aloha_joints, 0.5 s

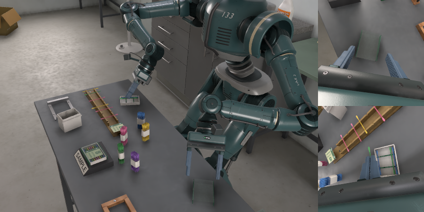R joints 83 30 -103 116 -141 77 121, 479 -69 50, 59 4 -80, -33 -90 -28, 0. L joints 22 58 -29 114 -158 95 84, 467 432 50, 40 50 -77, 81 -59 3, 78. Torso joints 350. Base. Camera 920 930 734, -42 -71 -56, -87 49 3
[0.390, 1.005, -0.498, 1.981, -2.765, 1.666, 1.471, 0.70, 1.445, 0.525, -1.801, 2.021, -2.453, 1.343, 2.116, 0.00, 0.350, 0.000, 0.000, 0.000]

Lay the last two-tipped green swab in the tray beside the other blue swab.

[0.391, 1.005, -0.498, 1.981, -2.765, 1.666, 1.471, 0.70, 1.408, 0.561, -1.822, 2.065, -2.514, 1.348, 2.191, 0.00, 0.350, 0.000, 0.000, 0.000]
